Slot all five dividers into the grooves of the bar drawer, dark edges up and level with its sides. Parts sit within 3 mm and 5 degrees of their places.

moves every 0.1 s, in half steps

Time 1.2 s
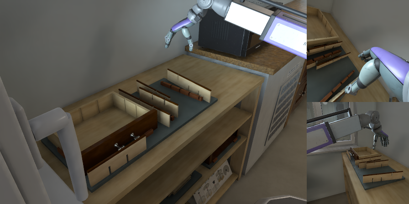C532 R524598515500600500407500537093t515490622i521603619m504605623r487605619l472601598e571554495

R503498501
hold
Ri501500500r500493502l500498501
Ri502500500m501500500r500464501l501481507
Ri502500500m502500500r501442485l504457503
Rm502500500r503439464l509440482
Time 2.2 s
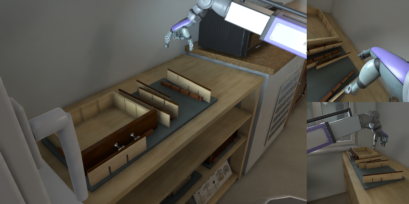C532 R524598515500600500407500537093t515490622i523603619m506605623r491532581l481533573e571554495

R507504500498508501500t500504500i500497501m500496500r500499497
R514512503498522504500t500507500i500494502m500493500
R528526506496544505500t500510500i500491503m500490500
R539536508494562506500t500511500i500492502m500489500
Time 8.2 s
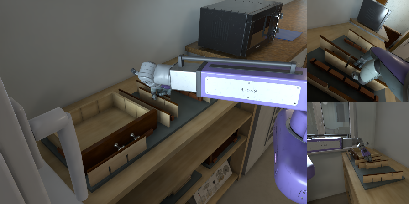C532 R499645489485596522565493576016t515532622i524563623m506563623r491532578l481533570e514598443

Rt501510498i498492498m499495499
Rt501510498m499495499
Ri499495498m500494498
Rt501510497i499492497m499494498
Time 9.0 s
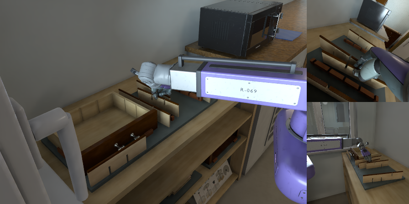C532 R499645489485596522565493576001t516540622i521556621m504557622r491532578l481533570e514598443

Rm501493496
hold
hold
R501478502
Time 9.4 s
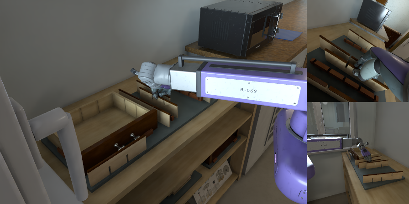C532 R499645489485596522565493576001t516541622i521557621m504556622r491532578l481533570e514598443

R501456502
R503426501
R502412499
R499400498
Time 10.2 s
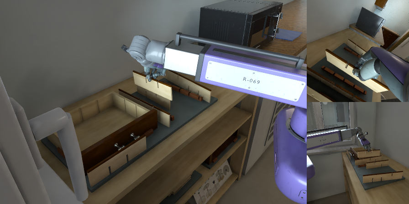C532 R491620482484596521565494576001t516541622i521557621m504556621r491532578l481533570e509577439

R393496412
R390498409498500504500
R390498409498500504500
R391500411496500505500
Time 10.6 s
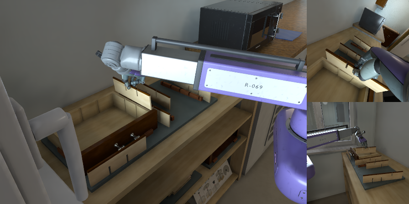C532 R472619467483596521565495575001t516541622i521557621m504556621r491532578l481533570e490576426

R392500410
R391500411498500504500
R391498411498500504500
R390498409496500505500
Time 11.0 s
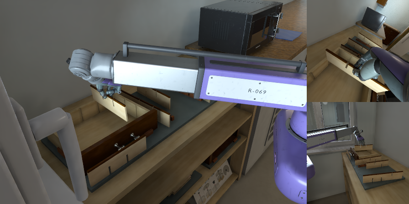C532 R451620449482596520566497575001t516541622i521557621m504556621r491532578l481533570e470575413

R393498412
R403498420
R418500431498498504500
R443510451
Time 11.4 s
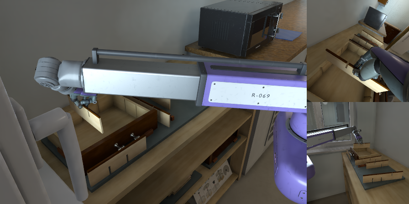C532 R430620432480596518566499575001t516541622i521557621m504556621r491532578l481533570e452574400

R468518473
R488514489497500502500
hold
R503498501
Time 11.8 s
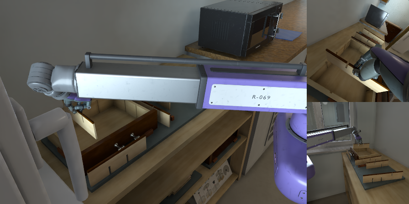C532 R427623429479596517566501575001t516541622i521557621m504556621r491532578l481533570e448576397

hold
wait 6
R504496502
hold
hold
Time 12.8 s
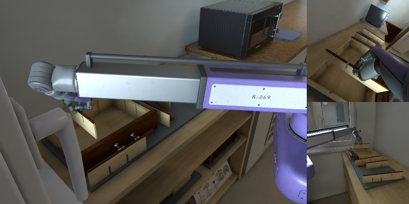C532 R428623430479596517566501575001t516541622i521557621m504556621r491532578l481533570e448576397

hold
R503500501503498501500
R503502501504494502500
R502504499504492502500
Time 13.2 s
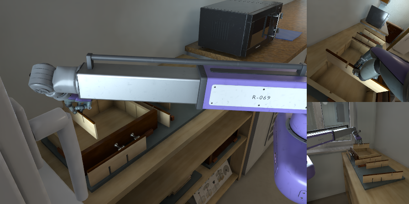C532 R428623430478596518565501576001t516541622i521557621m504556621r491532578l481533570e449577397

R503504501502492503500
R503504501502494503500
R503502501502494503500
R503500501
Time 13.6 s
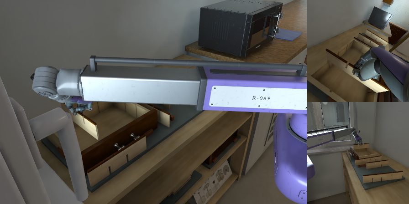C532 R427624429476595518561500579001t516541622i521557621m504556621r491532578l481533570e451578396

R503498501501498502500
hold
hold
hold
R502498503
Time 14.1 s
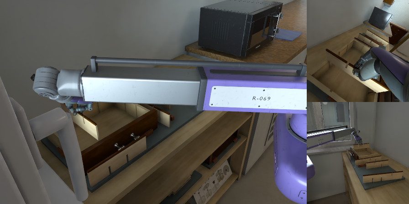C532 R427624429475595518560500580001t516541622i521557621m504556621r491532578l481533570e451579395

R502500503498500501500
R502502503
R503504501
R503514501
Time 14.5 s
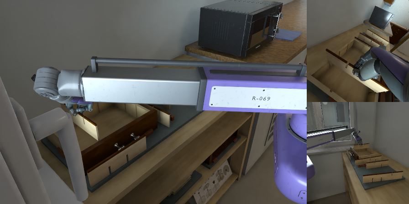C532 R427625430475595518560501580001t516541622i521557621m504556621r491532578l481533570e452579396

R503522501
R503518501
hold
hold
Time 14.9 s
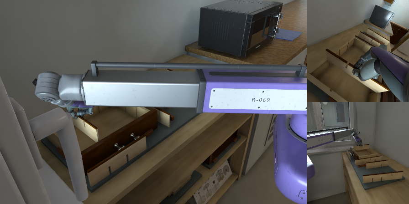C532 R427628430475595518560501580001t516541622i521557621m504556621r491532578l481533570e452582396

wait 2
R503498501501500502500
R503502501
R502516499
R503532501
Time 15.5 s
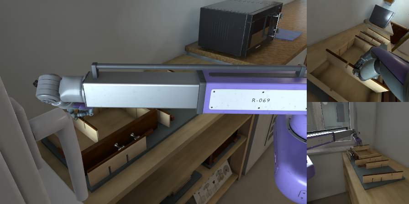C532 R427631429474595518560501580001t516541622i521557621m504556621r491532578l481533570e452583396

R503542501
R503544501
R503544501
R503544501
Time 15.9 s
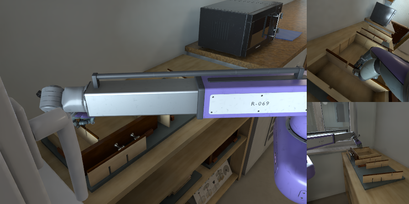C532 R427640429474595518560501580001t516541622i521557621m504556621r491532578l481533570e452591395

R503534501
R503522501
R503510501
hold
hold
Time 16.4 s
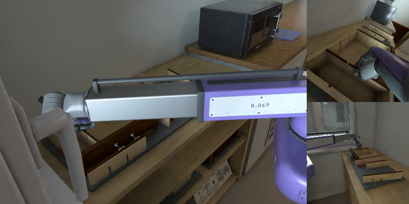C532 R427644429474595518560501580001t516541622i521557621m504556621r491532578l481533570e452595395

Rt499502499i500496499m500497499
Rt499500500i499500500m500501500
Rt500499500i500501500
R501498502m500501500
R501494502t500500499i500501500m500501500
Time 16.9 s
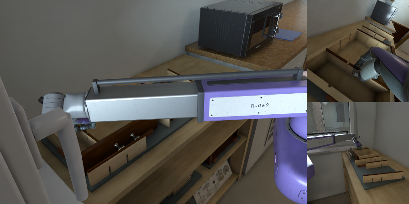C532 R427644429474595518560501580004t516539623i521559621m504557621r491532578l481533570e452596395

Rt500499500i500501500m500501500
R503494501t500497500i500503500m500503500
R504492502i500502500
R504474502t500497500i501503500
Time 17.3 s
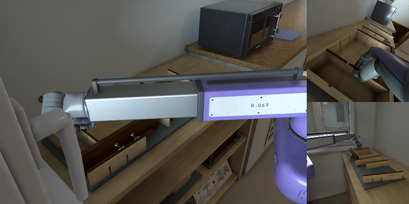C532 R427643429474595518560501580009t516536623i521561621m504560622r491532578l481533570e452595395

R504454502t500496500i501504501m501501501
R503436501t499497499i502504501m502502501
R503434501
R503452501i501501501
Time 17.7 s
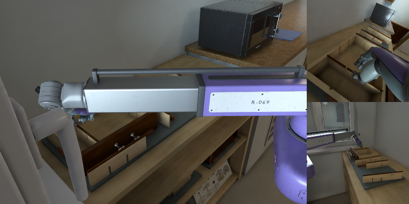C532 R427635429474595518560501580015t516533622i522565622m505561622r491532578l481533570e452586396

Ri501499500
Ri501498500
R501498502i500497500
Ri500498500
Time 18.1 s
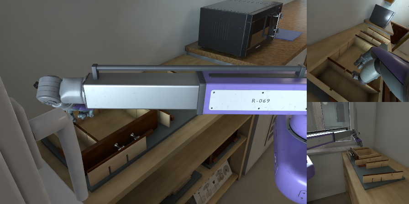C532 R427631429474595518560501580015t515533622i524564623m506562623r491532578l481533570e452584395

R512498511499500498500
R531498526498500497500
R556498550496502493500
R578496569494502490500
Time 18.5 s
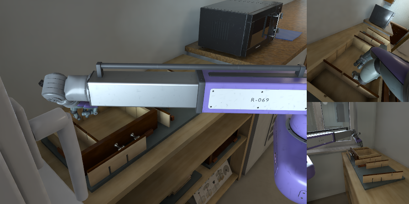C532 R432631434476596517560501580014t515533622i524562623m506562623r491532578l481533570e455584400

R596496586490504488500
R604496592489504486500
R606498596490504485500
R604498595490502485500
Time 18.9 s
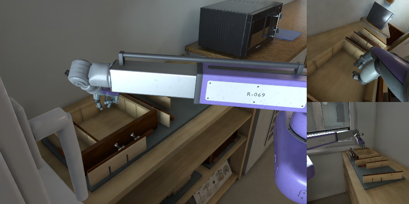C532 R450631450485598511562501578014t515533622i524562623m506562623r491532578l481533570e469582416

R604498595490502485500
R605498594490504485500
R604498592491504487500
R602498592491504487500
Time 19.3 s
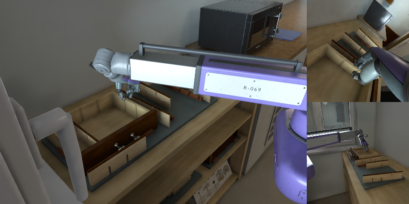C532 R468631465493600505563501577014t515533622i524562623m506562623r491532578l481533570e483582434

R586504578492504488500
R561514554495502492500
R533518529497502495500
R515512512
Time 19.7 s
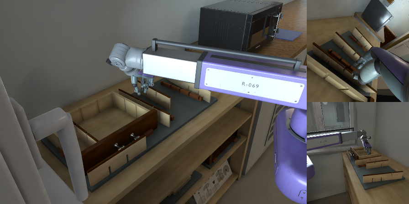C532 R483633479499600500565501576014t515533622i524562623m506562623r491532578l481533570e491583445

hold
hold
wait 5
R502500499
hold
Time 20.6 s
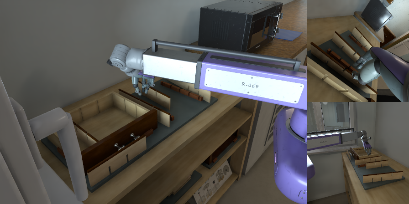C532 R483634479500600500565500576014t515533622i524562623m506562623r491532578l481533570e491584446

hold
hold
R501516502
R500534500
R500546500500498500500
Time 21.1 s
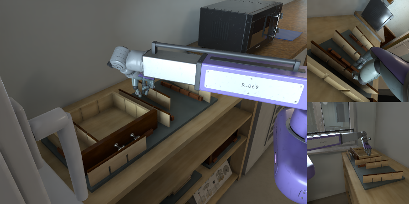C532 R483637479500600500565500576014t515533622i524562623m506562623r491532578l481533570e491587446

R500544500
R503540501
R503534501
R503522501
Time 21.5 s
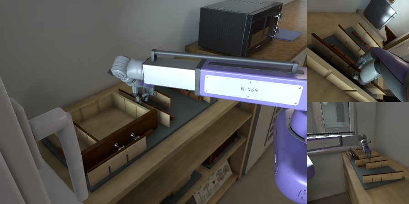C532 R483644479500600500564500577014t515533622i524562623m506562623r491532578l481533570e491594445

hold
hold
hold
Rt501509499i498492498m499495499
hold
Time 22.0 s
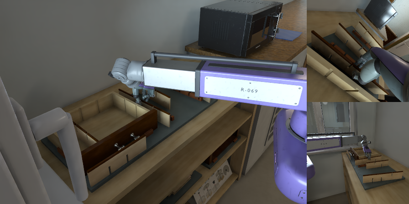C532 R483646479500600500564500577012t515534621i523561622m506561622r491532578l481533570e491595445

Rt501509499i498492498m499495499
Rt501508499i499493498m499495499
Rt501510498i499493498m499495499
Rt501512497m499495499
Rt501514495m500494498
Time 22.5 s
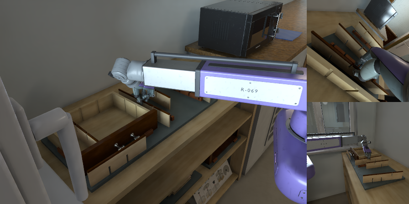C532 R483646479500600500564500577002t516540622i522557622m504556622r491532578l481533570e491595445

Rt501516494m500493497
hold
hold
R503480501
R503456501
